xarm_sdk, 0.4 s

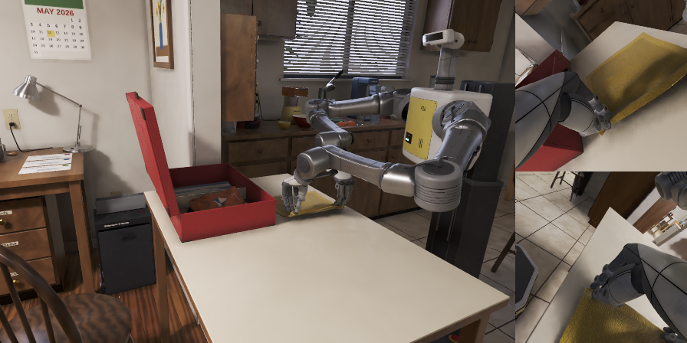R 424 135 44, 0 2 -100, -39 92 2, 0, tips 17 43 135, 26 54 136, 6 55 136, -11 52 131. L 607 209 44, 1 -2 -100, -39 92 -2, 0, tips 17 -40 136, 26 -53 135, 10 -56 137, -12 -52 131. Base. Camera 749 1310 522, -1 -95 -30, -100 0 3
right.set_servo_cartesian([424.0, 135.2, 43.7, 178.9, 0.3, -157.1])
right.set_gripper_position(0)
right.move_thumb(17.2, 42.7, 134.7)
right.move_index(26.1, 54.3, 135.8)
right.move_middle(5.7, 55.0, 136.4)
right.move_ring(-11.3, 52.0, 131.4)
left.set_servo_cartesian([606.8, 209.3, 43.7, -178.6, 0.0, -157.0])
left.set_gripper_position(0)
left.move_thumb(16.7, -39.9, 135.5)
left.move_index(25.7, -52.7, 135.3)
left.move_middle(9.7, -56.1, 137.3)
left.move_ring(-11.5, -51.6, 130.9)
base.move(0.0, 0.0, 0.0)

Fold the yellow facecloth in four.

right.set_servo_cartesian([425.2, 131.4, 56.6, 178.0, -0.2, -157.1])
right.set_gripper_position(4)
right.move_thumb(20.9, 75.9, 119.2)
right.move_index(20.5, 34.9, 127.2)
right.move_middle(5.7, 43.5, 130.0)
right.move_ring(-11.3, 51.6, 131.3)
left.set_servo_cartesian([609.3, 206.3, 56.4, -179.7, 0.0, -157.0])
left.move_thumb(21.5, -76.8, 118.6)
left.move_index(20.0, -36.2, 127.5)
left.move_middle(5.6, -41.8, 129.9)
left.move_ring(-11.5, -51.5, 130.9)
base.move(0.1, 0.1, 0.0)
